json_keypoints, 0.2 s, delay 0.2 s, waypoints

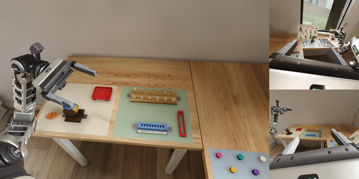R 300 -253 289, 59 80 -7, 80 -57 18, 110. L 319 259 351, 45 -89 -7, -89 -45 -4, 110. Camera 252 -80 715, 38 49 -78, 77 -64 -3
{"right": {"points": [228.9, -349.7, 297.7, 247.8, -216.0, 277.8, 351.8, -290.5, 300.9]}, "left": {"points": [265.0, 366.1, 358.9, 261.2, 230.1, 348.1, 377.2, 288.6, 353.0]}}

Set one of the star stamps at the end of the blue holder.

{"right": {"points": [189.7, -372.4, 297.9, 223.0, -241.5, 277.9, 318.3, -326.8, 301.1]}, "left": {"points": [302.9, 335.3, 359.1, 284.5, 200.5, 348.2, 406.1, 246.2, 353.2]}}
